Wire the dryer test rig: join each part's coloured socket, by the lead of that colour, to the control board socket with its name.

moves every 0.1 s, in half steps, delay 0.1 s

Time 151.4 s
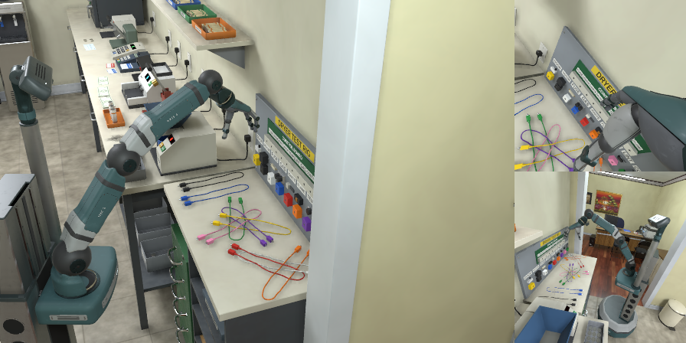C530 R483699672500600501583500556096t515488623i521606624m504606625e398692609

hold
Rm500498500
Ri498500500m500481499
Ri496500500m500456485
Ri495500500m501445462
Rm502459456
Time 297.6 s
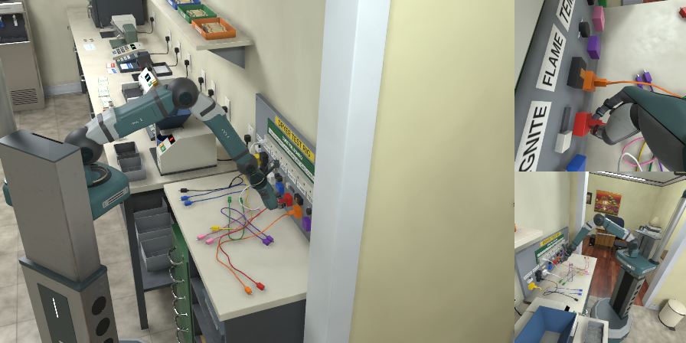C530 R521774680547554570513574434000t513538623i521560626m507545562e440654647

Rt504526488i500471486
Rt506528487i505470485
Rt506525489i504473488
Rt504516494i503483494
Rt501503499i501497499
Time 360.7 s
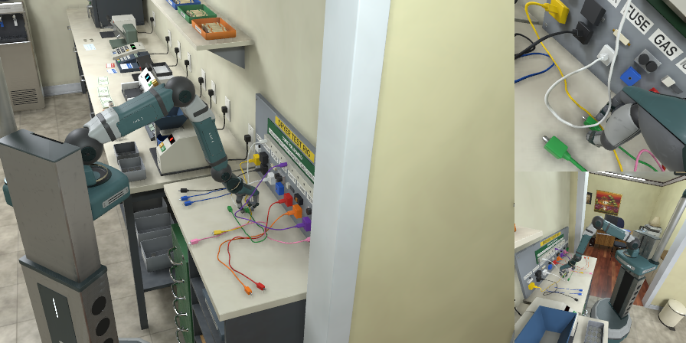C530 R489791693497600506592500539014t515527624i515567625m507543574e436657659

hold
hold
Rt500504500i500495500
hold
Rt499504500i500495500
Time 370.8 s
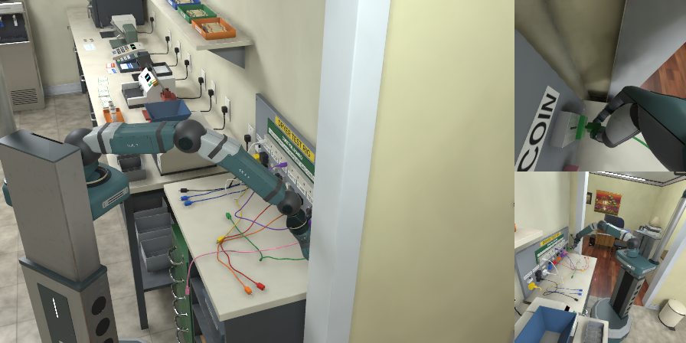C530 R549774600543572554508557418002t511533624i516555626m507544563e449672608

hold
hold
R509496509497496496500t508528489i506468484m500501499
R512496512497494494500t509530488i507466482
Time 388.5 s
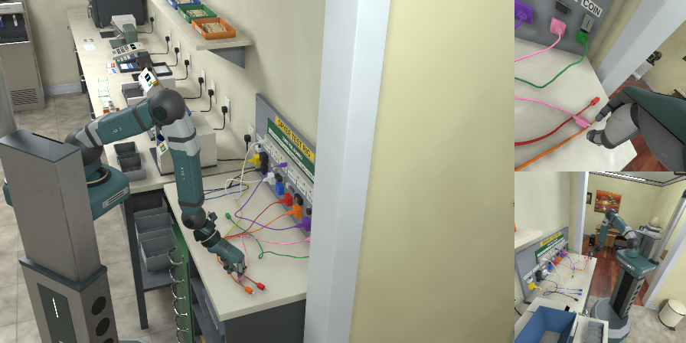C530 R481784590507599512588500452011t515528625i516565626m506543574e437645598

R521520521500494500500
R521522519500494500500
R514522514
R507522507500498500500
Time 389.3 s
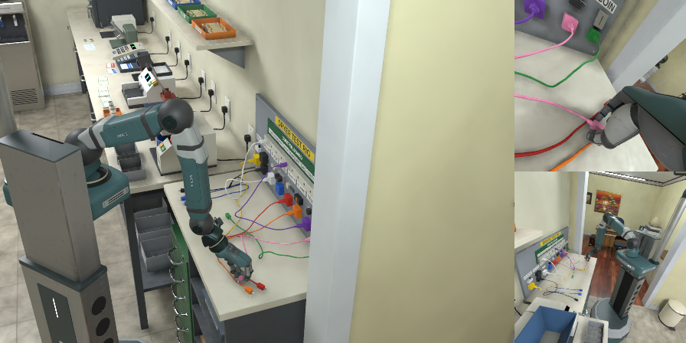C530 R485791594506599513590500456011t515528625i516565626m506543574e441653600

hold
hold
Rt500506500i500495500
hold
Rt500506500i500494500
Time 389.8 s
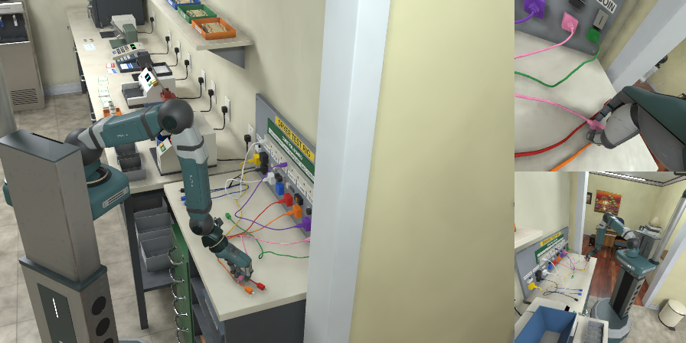C530 R485791594506599513590500456008t515530625i516563626m506543574e441653600

Rt500506500i501494500
R500504500t499502499i500497499
Rt500504499i501497499m500500499
R500504500498498500500t500504498m500500498
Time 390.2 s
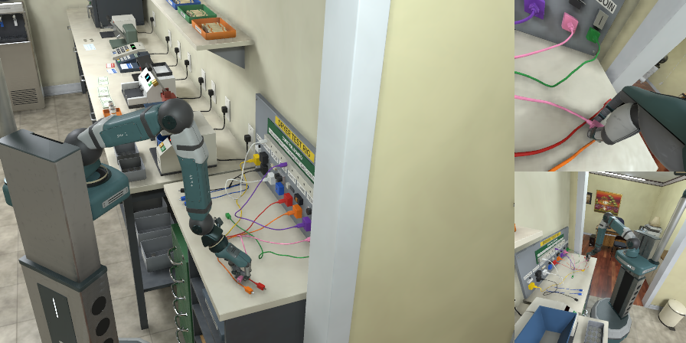C530 R485791594506599513590500456004t516532625i516559626m506543574e441653600

R500502502496494501500i500498499m500500497
R502500502492488503500
R502500502484478504500
R503500504481470505500
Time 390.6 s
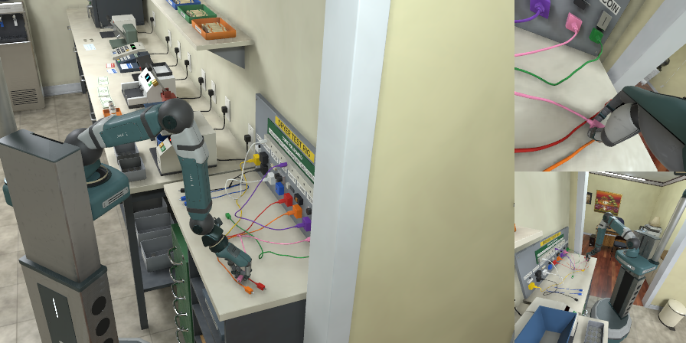C530 R485791594504599510592500460004t516533624i516559625m506544572e441652600

R501500506479466505500
R501500506477464506500
R501502506474464504500
R501502506474464502500
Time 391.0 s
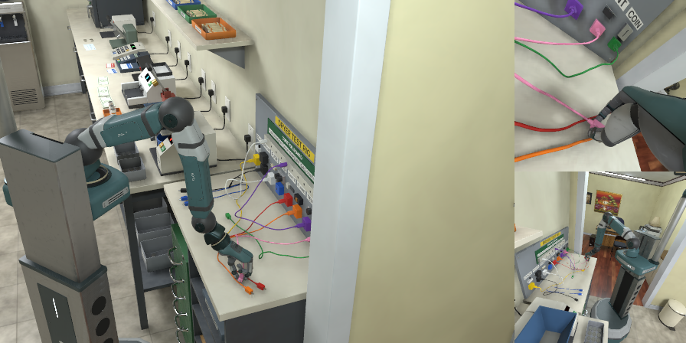C530 R485791594499600492599500486004t516533624i516559625m506544571e441652602

R499502506474464502500
R499504506474466500500
R497504507473466498500
R495504507471466496500
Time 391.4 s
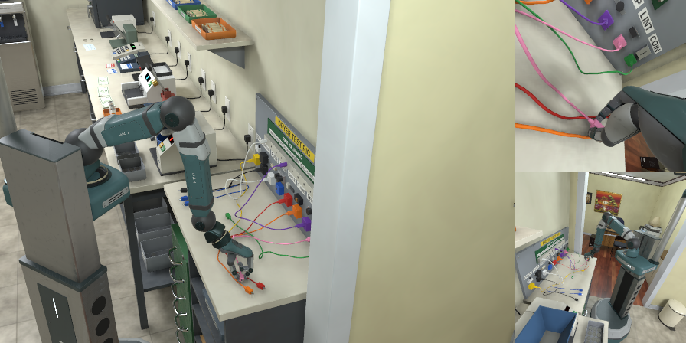C530 R485791594504596473599500513003t516533624i516559625m506544571e442653604

R495506505471468492500
R495506505470470490500
R495506505472472490500
R497506505474476490500
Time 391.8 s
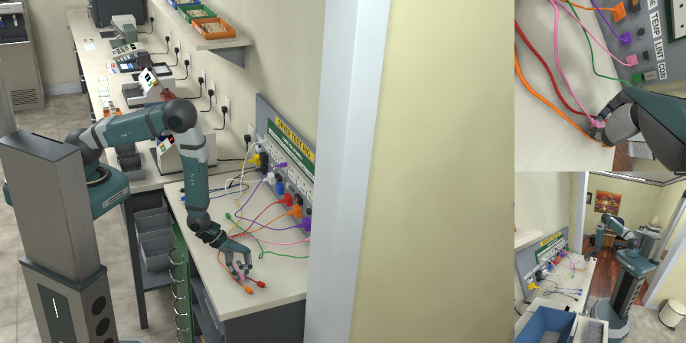C530 R485791595518588456593500536003t515534624i516560625m506544571e444656606

R496504503481484493500
R498504502487490494500
hold
R498502500498498498500
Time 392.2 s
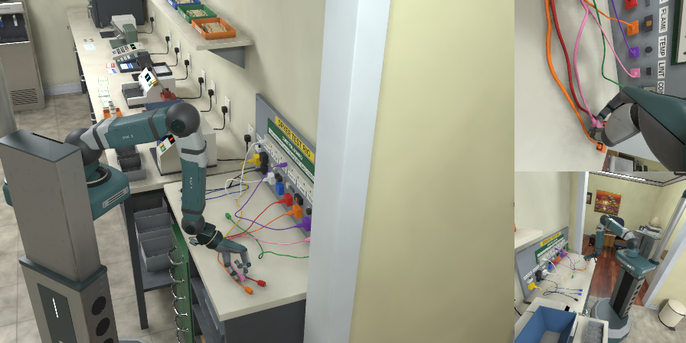C530 R485791595528580448588500547003t515534624i516559625m506544571e445659606

R500502500500500500500
hold
hold
Rt500505499i501495499m500500499
R500500500t501513497i502487496m500500498
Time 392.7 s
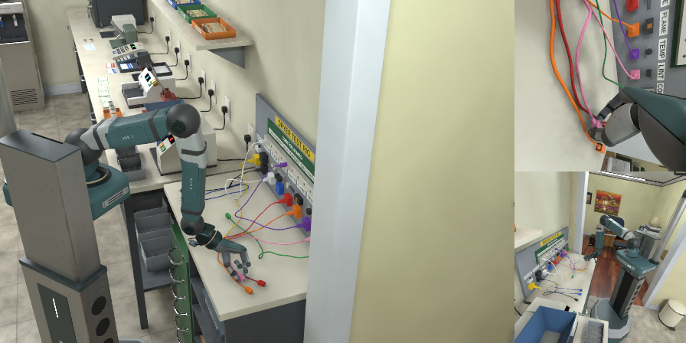C530 R485791595528580447588500547003t515534624i516559625m506544571e445659606

R500484500t502521493i504479492m500500497
R501464504500498502500t502522492i504478491m500500497
R505442518497492505500t501515495i502485495m500500497
R509430533491482507500t501512496i499489496m500500497
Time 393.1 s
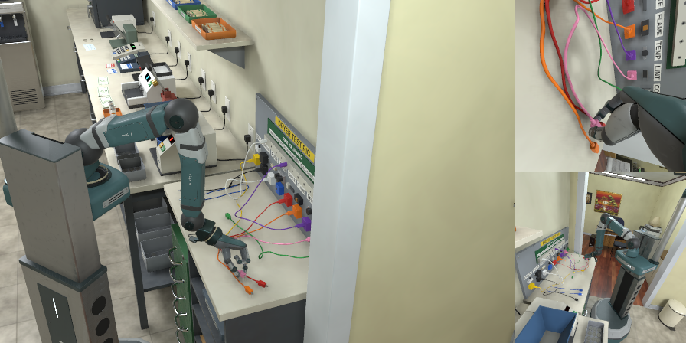C530 R485784596528580447587502549001t514535624i518558626m506544568e442651608

R518430554484470513500m500500497
R523436569480462517500m500500497
R524440577478458517500
R524440579478456517500t502513496i502487495m500501498
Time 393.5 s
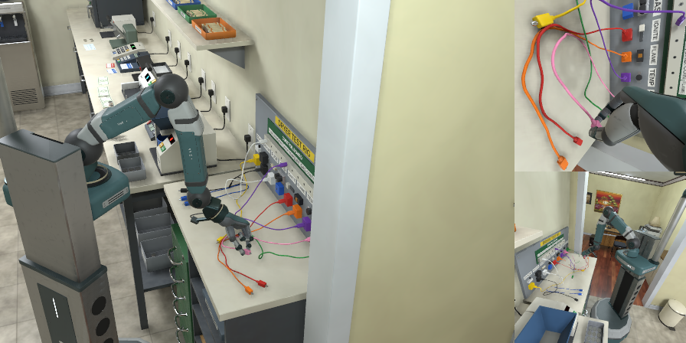C530 R490770609534576445571518568002t514534624i516558625m507544564e435637618

R524440579478456517500t503516495i503485494
R524442579480458515500t502519493i503482493
R524442579480458515500t503521492i504480492
R526440579480456513500t503524490i504478490
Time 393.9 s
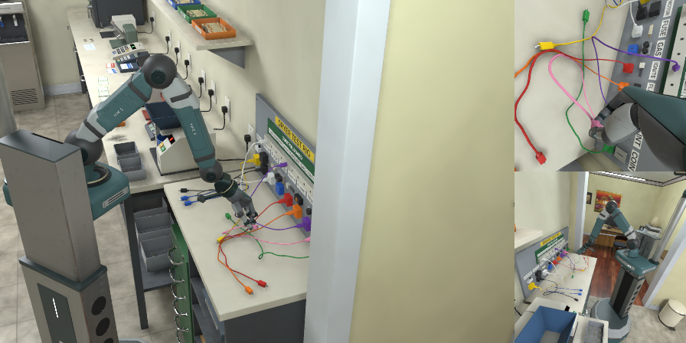C530 R495757626543572445543537582002t514535624i518558625m507545563e426627627

R524440579480456513500t504525489i503475488
R524440579480456513500
R524438581480454513500
R524440581480454513500t507525490
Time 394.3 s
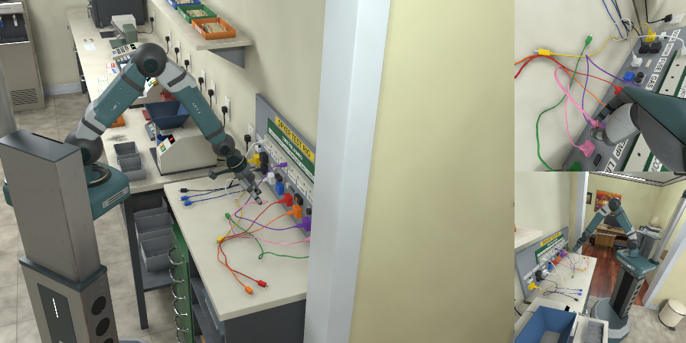C530 R500746640553568450514551585001t512535624i517558625m507545563e421623631

R524438581482456513500
R526440579481456511500
R531456574483460511500
R538478563487468508500
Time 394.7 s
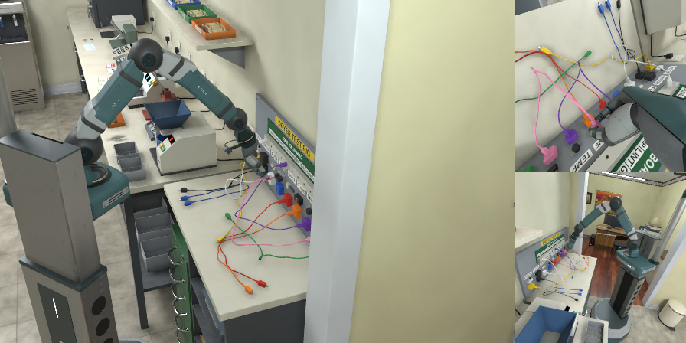C530 R506733658562567459482563576001t514535624i517557625m507545563e417621637

R541506544493482505500
R536522525
R528522512
R519514507t504523492i503479491
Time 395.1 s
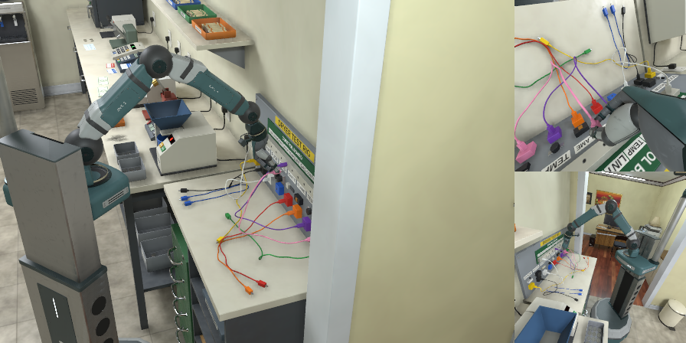C530 R514734666564567463471566570001t514535624i516557625m507545563e423627642

R511506504t504515495i502486495m500500499
R506502501t503511497i499489496
Rt504511497
R500500500
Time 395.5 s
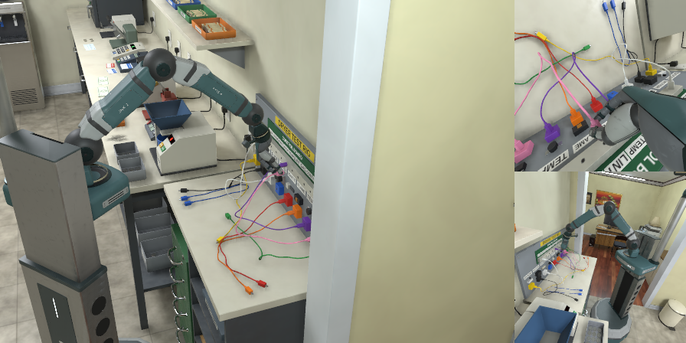C530 R517736667564567463472566570002t515535624i517558626m507545562e425630643

hold
hold
hold
hold
R507500503t500512496
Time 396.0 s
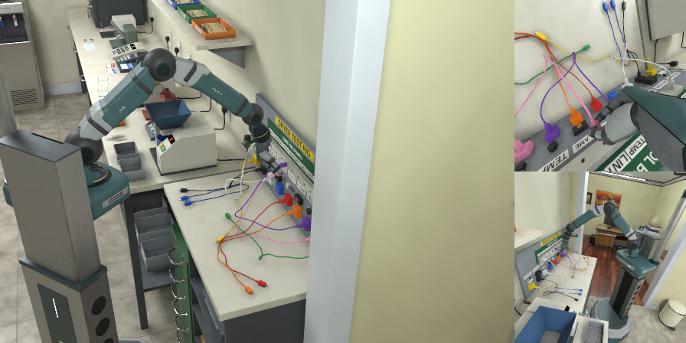C530 R517736667565567463472566570002t516534625i516558625m507545562e425630643

R511500504
R515502506
R517502508
R517500508
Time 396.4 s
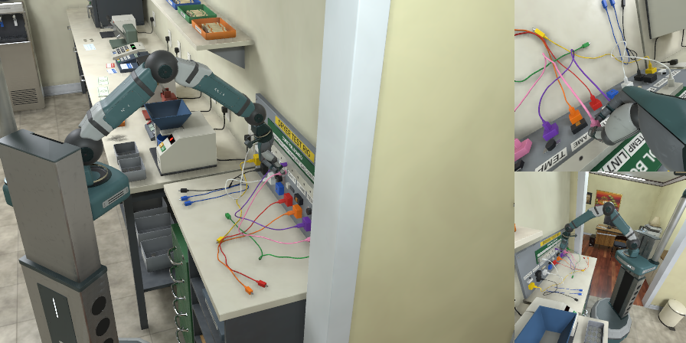C530 R520736668564567463472566570002t515534624i516558625m507545562e427632644

R513498506
R509500503
R509500503
R510498502
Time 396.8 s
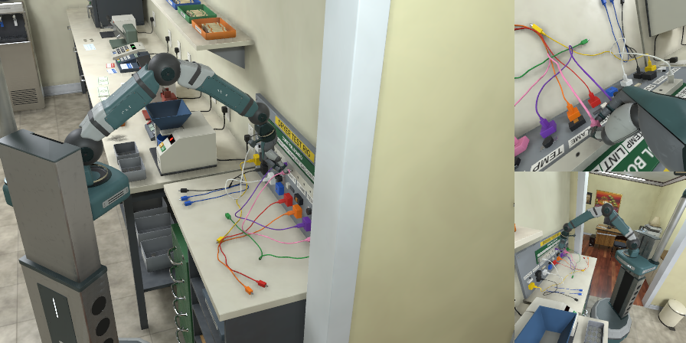C530 R522736669564567463472566570002t515534624i516558625m507545562e429634644

R511498504498498500500
R511496504t501514495i502486495m500500501
R511498504498498500500t501517494i503484494
R511498504t501519493i504481492
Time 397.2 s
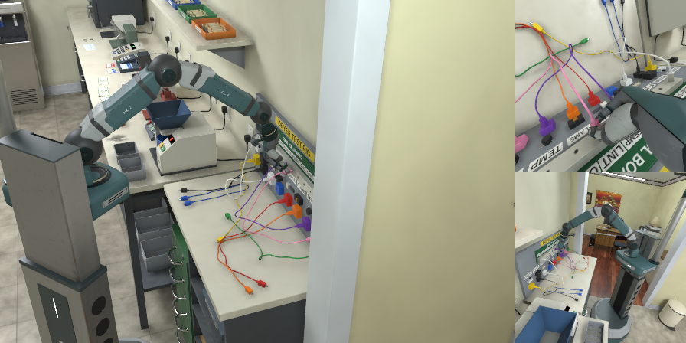C530 R523735669564567464470566569002t517535624i516558625m507544562e430635644

Rt501521492i504479491
Rt501524491i503477490
R506502501500500500500t500526489i500475488
Ri501475488
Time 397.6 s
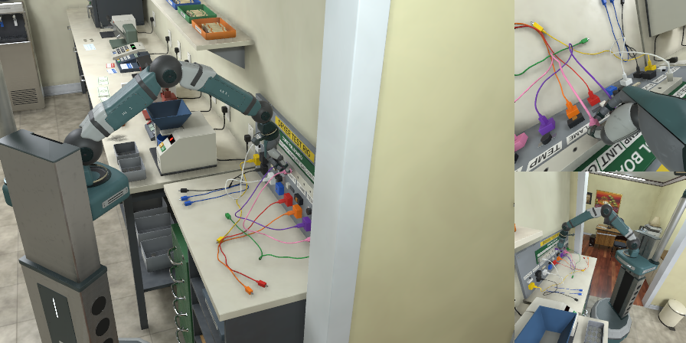C530 R524735670564567464470566569001t518535624i517558625m507544562e430636644

hold
hold
hold
hold
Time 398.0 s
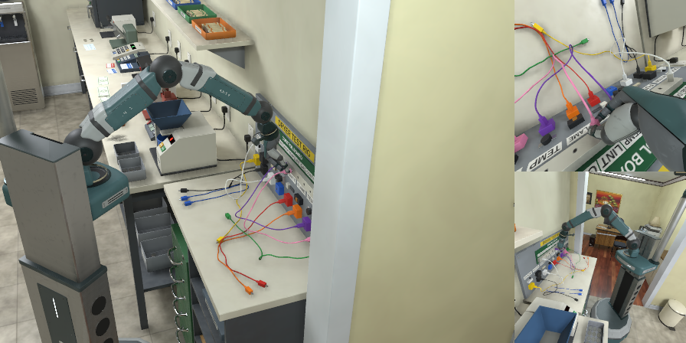C530 R524735670564568464470566569001t518536624i516558625m507544562e430636645

hold
R510500500t501528488i505472487
R512500502498498500500t501529487i505471486
R519498503498496500500t501530486i505470485
R523498505498496500500
R525498504498496500500
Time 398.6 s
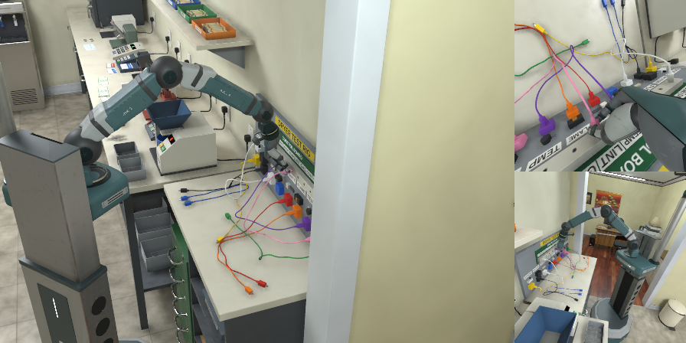C530 R524735670564568464468566568000t518536624i517558626m507544562e430637645

R521498503
R521498503500498500500
hold
hold
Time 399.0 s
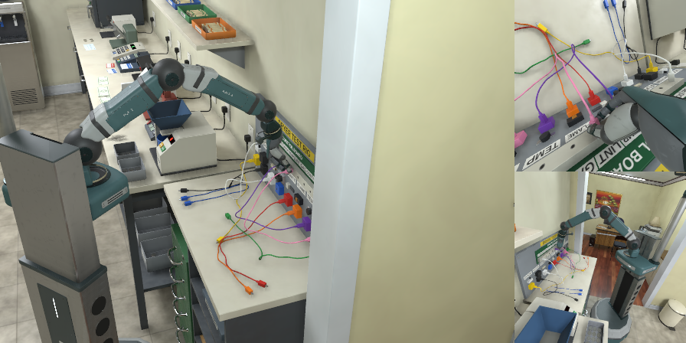C530 R526735670563569464466567566000t520537624i517559626m507545563e432639645

hold
R509500503503502495500
R502502500505504493500
R500502500503504493500
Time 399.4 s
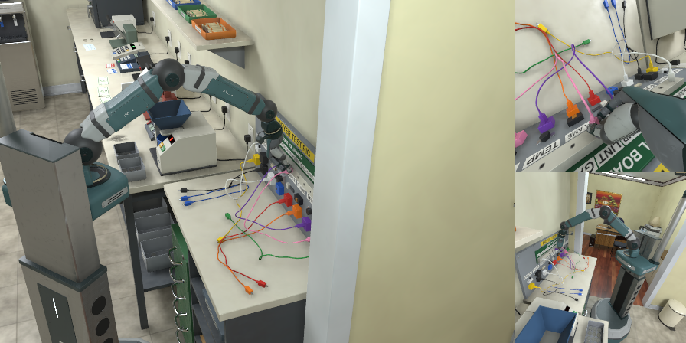C530 R526735670564568464467566567000t520537624i517559626m507545563e431638645

R498502500503504495500
R498502500
hold
Rt501529486
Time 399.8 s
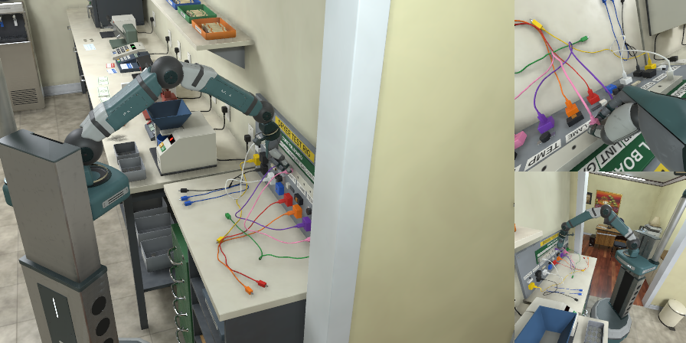C530 R525735670565567464470566569000t519536624i517559626m507545563e430636645

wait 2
Rt501515495i502484494
Rt500501500i500499500
Rt500498500i500502500
Rt500497500i500504500
Rt499493499i500507499m500500502
Rt497493500i499507499m500499505
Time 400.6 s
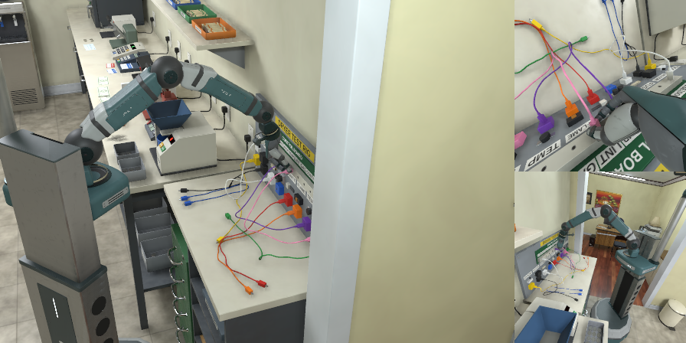C530 R525735670565567464470566569005t519533624i517561626m507544563e430636645

Rt497495500i498507499m500497508
Rt498499500i498507500m500499508
R492494503t499500500i498507500m500499505
R481480507500498500500i497507500m499500504
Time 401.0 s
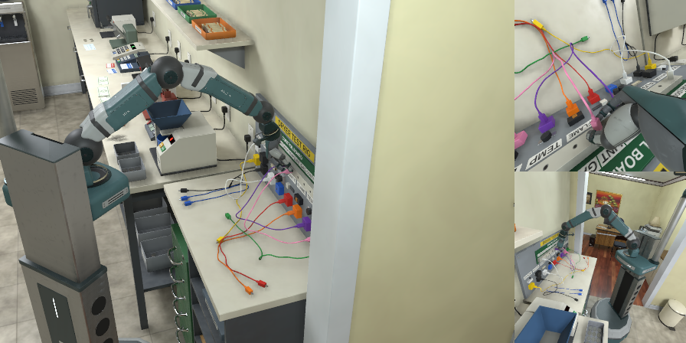C530 R525734670565567464470566569010t516528624i516565624m507542571e430636644

R467470507502504500500i497506501m499501504
R456468501508516501500i498504501
R454480491514530500500i500499501m500502501
R461502486518542501500i501496500
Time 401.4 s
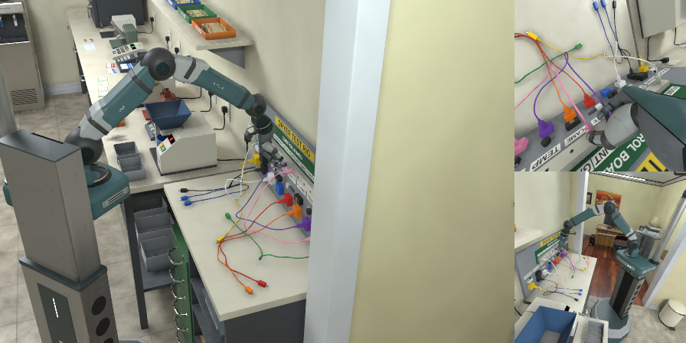C530 R516729670561569461478562575014t516527624i514571626m506542574e423628643

R469520482520548501500i501495500
R475526482522548501500
R475526482522548501500
R473524482524548500500
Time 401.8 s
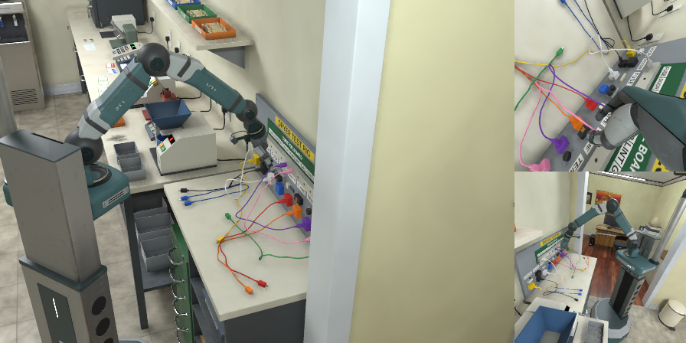C530 R510734666545576453507549587013t516527624i515566626m506543574e421625641

R473524482524548500500
R473524480524548500500
R475524480524548500500
R475524480524546500500
